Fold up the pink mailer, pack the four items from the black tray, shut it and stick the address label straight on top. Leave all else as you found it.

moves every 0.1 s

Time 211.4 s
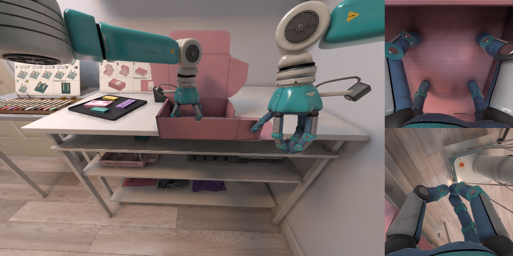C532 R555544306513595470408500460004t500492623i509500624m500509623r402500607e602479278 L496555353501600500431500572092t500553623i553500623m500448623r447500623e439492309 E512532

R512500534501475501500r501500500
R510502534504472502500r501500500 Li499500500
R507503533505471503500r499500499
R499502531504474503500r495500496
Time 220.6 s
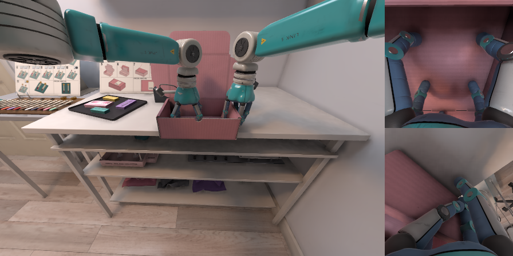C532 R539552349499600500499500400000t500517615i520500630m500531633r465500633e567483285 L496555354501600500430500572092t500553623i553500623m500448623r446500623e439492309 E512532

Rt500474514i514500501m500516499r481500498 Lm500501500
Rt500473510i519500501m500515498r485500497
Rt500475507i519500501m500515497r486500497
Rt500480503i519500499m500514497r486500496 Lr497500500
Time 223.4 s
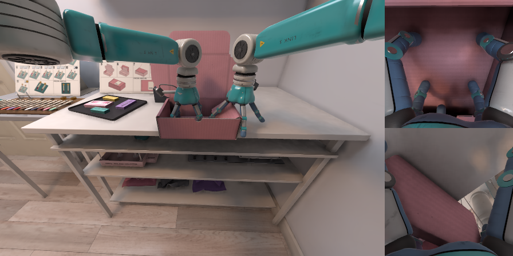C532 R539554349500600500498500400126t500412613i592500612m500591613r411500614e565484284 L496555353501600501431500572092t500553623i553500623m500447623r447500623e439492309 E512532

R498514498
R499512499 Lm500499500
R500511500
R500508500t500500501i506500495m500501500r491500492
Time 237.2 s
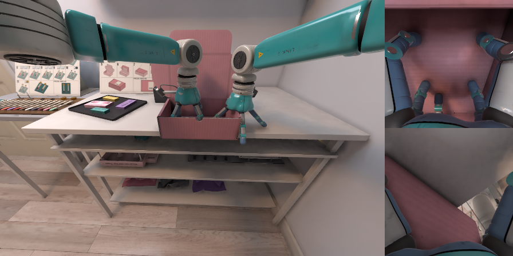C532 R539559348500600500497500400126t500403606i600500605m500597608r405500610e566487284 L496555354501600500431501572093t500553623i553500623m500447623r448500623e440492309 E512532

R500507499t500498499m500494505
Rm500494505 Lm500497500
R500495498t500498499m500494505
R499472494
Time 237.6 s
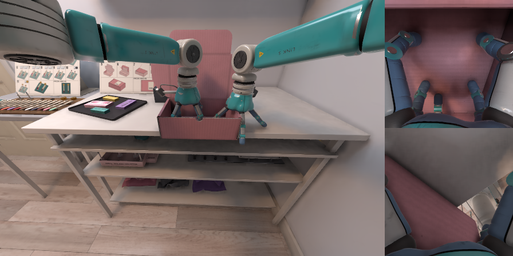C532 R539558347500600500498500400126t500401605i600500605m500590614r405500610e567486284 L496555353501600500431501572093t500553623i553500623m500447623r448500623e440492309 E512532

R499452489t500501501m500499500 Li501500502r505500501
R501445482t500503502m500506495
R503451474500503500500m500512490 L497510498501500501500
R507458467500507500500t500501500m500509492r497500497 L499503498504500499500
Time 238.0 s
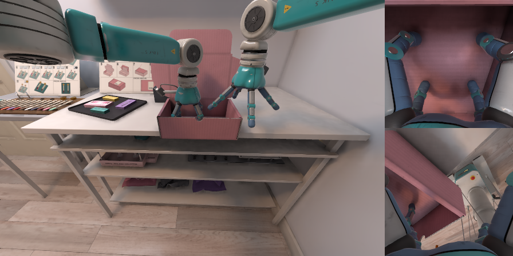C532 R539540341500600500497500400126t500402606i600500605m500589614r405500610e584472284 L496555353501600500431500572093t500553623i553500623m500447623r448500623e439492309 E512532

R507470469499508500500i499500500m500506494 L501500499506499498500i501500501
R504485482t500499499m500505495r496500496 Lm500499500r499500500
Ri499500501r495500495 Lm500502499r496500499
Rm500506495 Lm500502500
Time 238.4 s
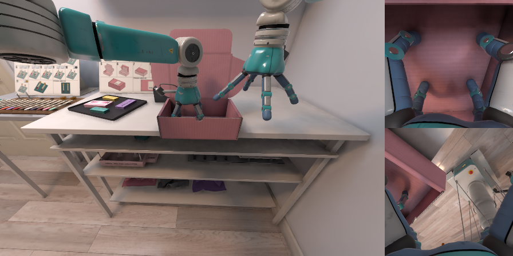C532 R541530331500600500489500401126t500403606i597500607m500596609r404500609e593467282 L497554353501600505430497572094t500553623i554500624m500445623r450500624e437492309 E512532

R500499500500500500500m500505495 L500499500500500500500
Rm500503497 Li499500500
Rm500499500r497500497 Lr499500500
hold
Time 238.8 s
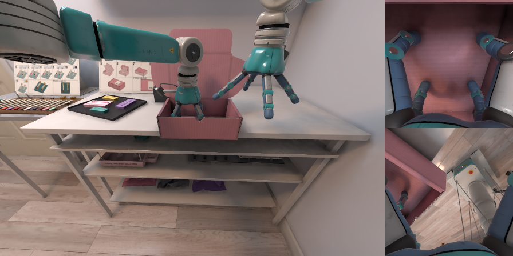C532 R541530331500600500489500401126t500402606i599500606m500599605r402500607e592467282 L497554353501600505430497572093t500553623i554500624m500447623r448500623e438492309 E512532

Rm500499501r498500498 Li498500499
R500499498r500500499
R503491485500505500500m500501499 L505495500507500496500
R509481466500511500500r501500501 L513489501516499491500
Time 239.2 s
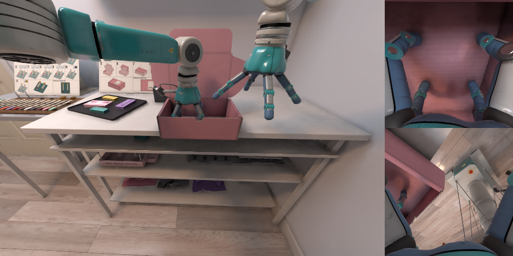C532 R542529328500600500486500401126t500402606i599500606m500598606r402500607e594466281 L498554353503600509430496572093t500553623i552500623m500447623r447500623e436492308 E512532

R512474454501515500500 L517487500521499488500
R513473450500516500500 L517489501521499488500i501500500
R512473451499516500500 L511493508515499492500
R512473451499516500500 L505496516
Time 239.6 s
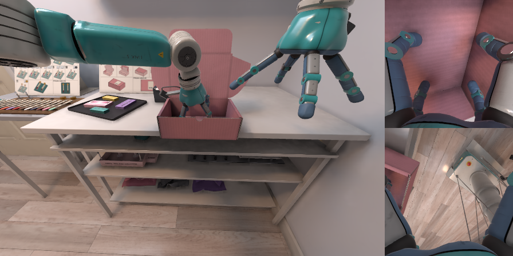C532 R547518309500600501464501407126t500402606i599500606m500597607r401500606e609457273 L504549356517592536428487568093t500553623i553500623m500447623r447500623e429493308 E512532

R513474450499516500500 L502498521502500499500
R512473450499517500500 L502498522
R512473451499517499500 L501499522
R512473451499516499500 L501498523
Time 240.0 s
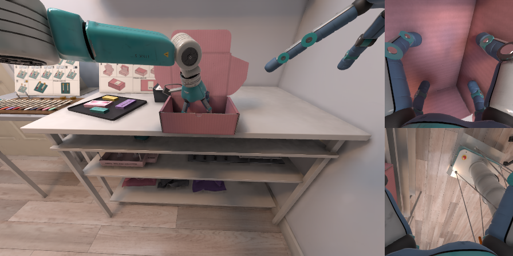C532 R553508288500600501442501419126t500402606i599500606m500597607r401500606e620449263 L505549366518591537428486568093t500553623i553500623m500447623r447500623e434492309 E512532

R509481465499511500500 L501498523
R504491484 L502498522
R500498497499501500500 L501490512
R499499500 L500477497
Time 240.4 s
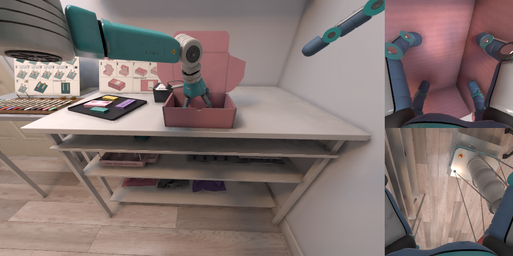C532 R555503279500600500434500425126t500402606i599500606m500597607r401500606e623445258 L505548374518591537428487568093t500553623i553500623m500447623r447500623e440490309 E512532

L498467489
L498465489
L499466491
L500466492
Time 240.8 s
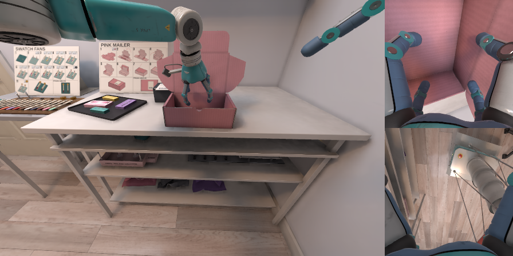C532 R555503279500600500434500425126t500402606i599500606m500597607r401500606e623445258 L505534370518591538428486568093t500553623i553500623m500447623r447500623e435484311 E512532

L500475494
hold
L500497498
L500499499
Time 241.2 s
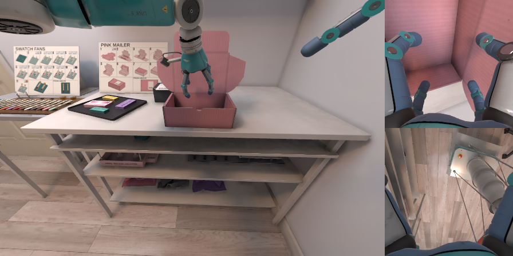C532 R555503279500600500434500425126t500402606i599500606m500597607r401500606e623445258 L505528369518591537428486568093t500553623i553500623m500447623r447500623e433481311 E512532

hold
hold
hold
R499498498
hold
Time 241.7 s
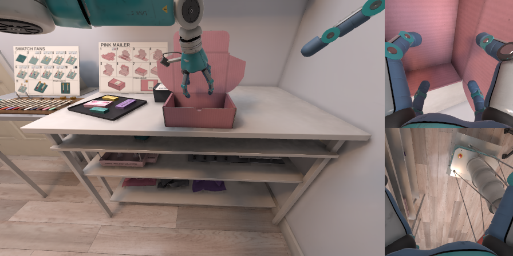C532 R555503279500600500434500425126t500402606i599500606m500597607r401500606e623445258 L505528369518591537428486568093t500553623i553500623m500447623r447500623e433481311 E512532

R500498498
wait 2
Ri499500500r501500500
Rt500504504i495500504m500496503r505500504
Rt500513511i487500510m500488510r513500510
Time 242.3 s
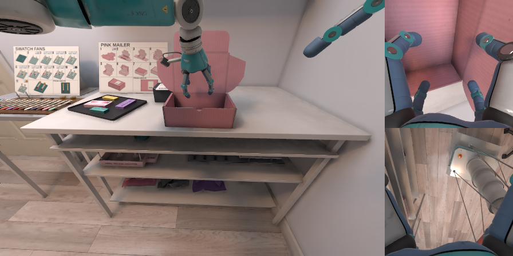C532 R555503278500600500434500425126t500405608i595500609m500595609r405500609e623445258 L505528369518591537428486568093t500553623i553500623m500447623r447500623e433481311 E512532

Rt500517513i480500514m500480514r520500514
Rt500519512i480500513m500480513r520500513
Rt500514508i486500508r514500508
hold
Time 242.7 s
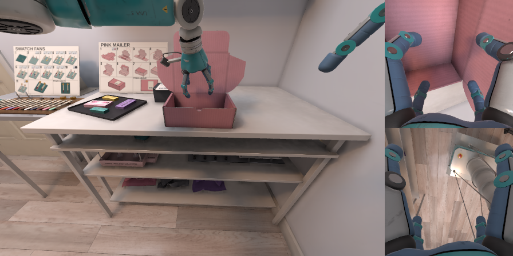C532 R555503278500600500434500425126t500426622i575500622m500575622r425500622e623445258 L505528369518591537428486568093t500553623i553500623m500447623r447500623e433481311 E512532

Rm500496501
hold
Rt500506500i493500500m500493500r507500500 L497496493499501501500t500502500i501500500m500499500r498500500
Rt500512500i487500500m500488500r513500500 L488490475497504504500
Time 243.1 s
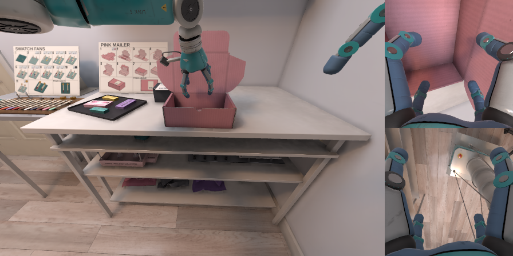C532 R555503278500600500434500425123t500432624i569500624m500568624r431500624e623445258 L504527366517592536429486569094t500554623i553500623m500446623r447500623e433481311 E512532

Ri489500500m500488500r511500500 L480484459495507505500t500501500
Rt500508499i489500499m500489499r511500499 L476482452494508506500i501500500
Rt500506500i489500500m500489500r511500500 L476482451494509506500
Rt500505500i489500500m500489500r511500500 L477482451493509505500
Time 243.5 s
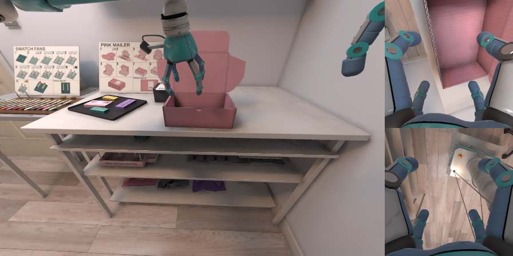C532 R555503278500600500434500425097t500443623i554500623m500553623r446500623e623445258 L495520346513595527439487578095t500554623i554500623m500446623r446500623e420478311 E512532

Rt500505500i488500500m500488500r512500500 L477481450493509505500
Rt500506500i488500500m500488500r511500500 L476481450493509506500
Rt500508500i488500500m500488500r512500500 L477482451493508506500
Rt500509500i488500500m500488500r512500500 L477482451493508506500
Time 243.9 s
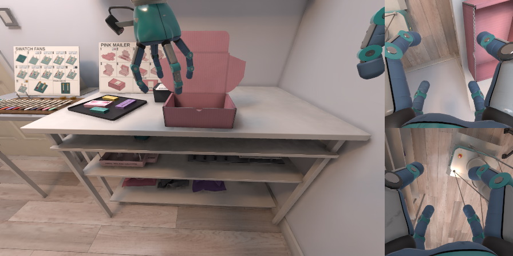C532 R555503278500600500434500425075t500451623i540500623m500539623r460500623e623445258 L485513325509598516450490586095t500554623i554500623m500446623r446500623e410474309 E512532

Rt500509500i488500500m500489500r512500500 L476482451493509506500
Rt500509500i495500500m500495500r505500500 L476481451492509505500
Rt500512500i495500500m500495500r505500500 L477481451492509505500e485481495
Rt500512500 L477481451493509505500e485472495
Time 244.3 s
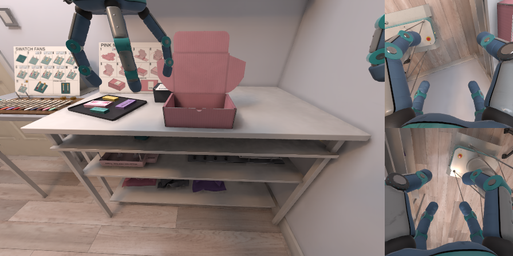C532 R555503278500600500434500425053t500464623i532500623m500531623r468500623e623446258 L475506304503600506463496593095t500554623i554500623m500446623r446500623e404468307 E512532

Rt500505498i489500497m500489497r511500497 L480484456493508504500e488478494
Rt500500499i499500500m500499500r501500500 L488491474
Rt500502500r499500500
L500499499
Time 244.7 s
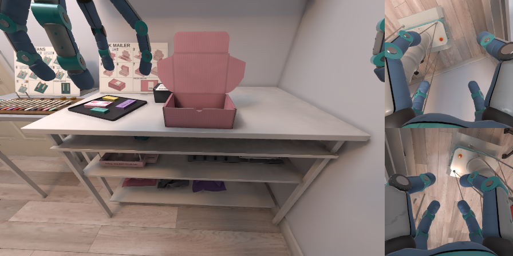C532 R555503278500600500434500425046t500469623i529500623m500528623r471500623e623445258 L471504295501600501468500595095t500554623i554500623m500446623r446500623e400463305 E512532

hold
B500500502
B501500509
B502500523
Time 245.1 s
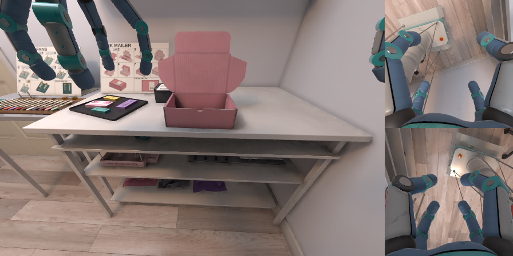C532 R555503278500600500434500425045t500470623i530500623m500529623r470500623e623445257 L471504295501600500468500595095t500554623i554500623m500446623r446500623e401463306 E512532

L499499499 B503500539
R498498499 B504502551
B505503560
B505505567
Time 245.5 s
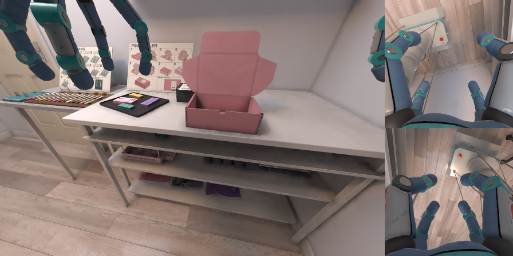C532 R555503278500600500434500425045t500470623i530500623m500529623r470500623e624445255 L471504295501600500468500595095t500554623i554500623m500446623r446500623e403463308 E512532

L499499500 B506507570
B506510568
R499499500 B506512562
B505515556
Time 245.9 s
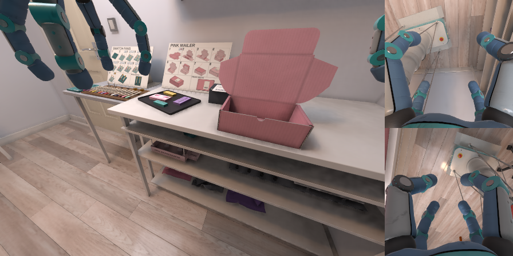C532 R554503279500600500434500425045t500470623i530500623m500529623r470500623e624445255 L471504295501600500468500595095t500554623i554500623m500446623r446500623e402463307 E512532

B505517552
B505519542
R500499500 B504521530
B503522519
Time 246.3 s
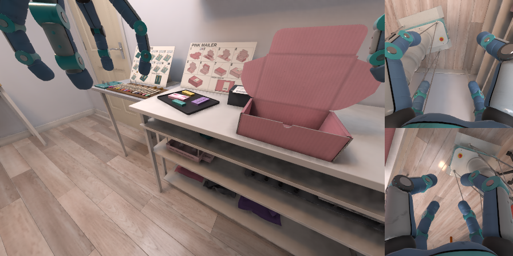C532 R554503279500600500434500425045t500470623i530500623m500529623r470500623e623445258 L471504295501600500468500595095t500554623i554500623m500446623r446500623e400462305 E512532

hold
R500498497 L500498498
hold
hold
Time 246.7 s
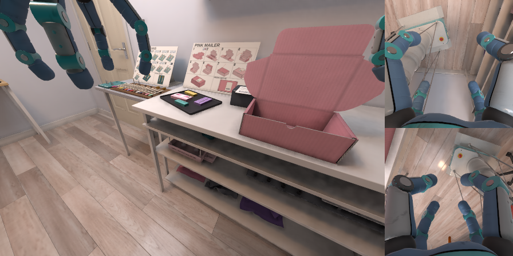C532 R555503278500600500434500425045t500470623i530500623m500529623r470500623e623445258 L471504295501600500468500595095t500554623i554500623m500446623r446500623e400463305 E512532

hold
hold
hold
hold
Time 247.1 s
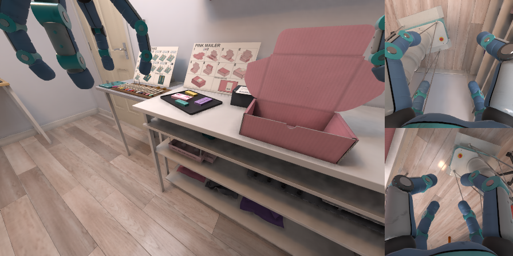C532 R555503278500600500434500425045t500470623i530500623m500529623r470500623e623445258 L471504295501600500468500595095t500554623i554500623m500446623r446500623e400463305 E512532

B502500497
B510500487
B525499470
R501500503 L501500504 B538498447
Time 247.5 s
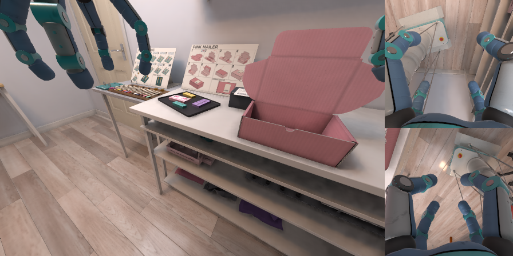C532 R555503278500600501434501425045t500470623i530500623m500529623r470500623e622446259 L471504295501600501468499595095t500554623i554500623m500446623r446500623e399463303 E512532

B547497427
R502499499 L502499500 B552495419
L500498498 B552492425
B549490439
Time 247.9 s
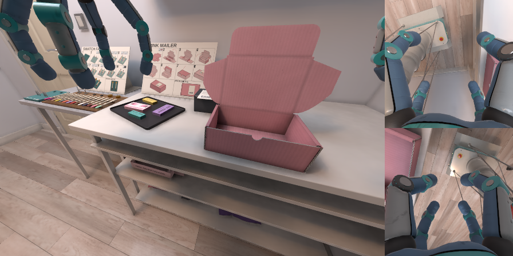C532 R555503278500600500434500425045t500470623i530500623m500529623r470500623e622445259 L472504295501600500468500595095t500554623i554500623m500446623r446500623e398463300 E512532

B542489459
B531488483
R498498497 B517486504
R498498497 L497498495
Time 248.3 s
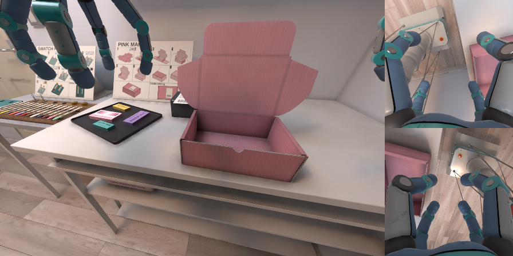C532 R555503278500600500434500425045t500470623i530500623m500529623r470500623e623445257 L471504295500600500468500595095t500554623i554500623m500446623r446500623e400462305 E512532

R498498497
hold
hold
hold
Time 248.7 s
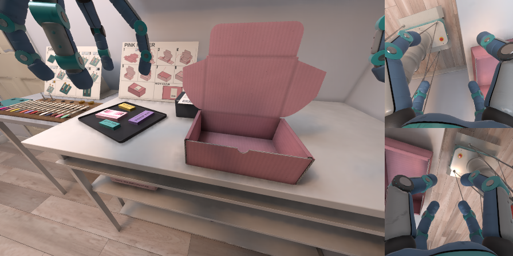C532 R555503278500600500434500425045t500470623i530500623m500529623r470500623e623445258 L471504295501600500468500595095t500554623i554500623m500446623r446500623e400463305 E512532

hold
L500498499
hold
hold
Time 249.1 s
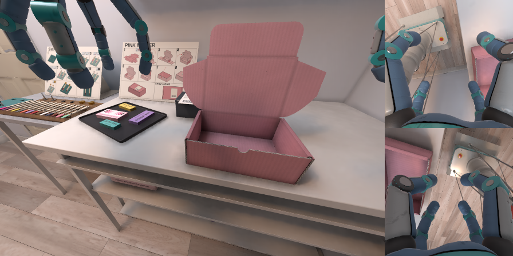C532 R555503278500600500434500425045t500470623i530500623m500529623r470500623e623445258 L471504295501600500468500595095t500554623i554500623m500446623r446500623e400463305 E512532

B500500500
R500501499e501506501 L500501499
R500508499e501518503 L500508499e501512501
R500516499e502530505 L500516499e501521502
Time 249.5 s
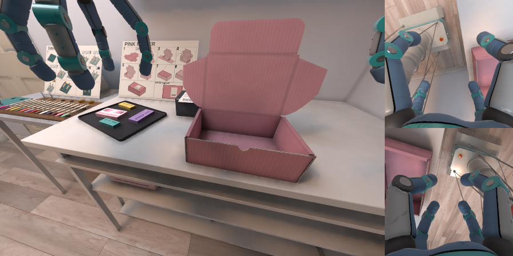C532 R555504278500600500434500425045t500470623i530500623m500529623r470500623e623446259 L471504295501600500468500595095t500554623i554500623m500446623r446500623e400462306 E512532

R500522499e502536506 L500522500e500526502
R500522500e501533505 L500522500e500524502
R500521500e501531504 L500521499e500524502
R500521499e501531504 L499521499e501525502
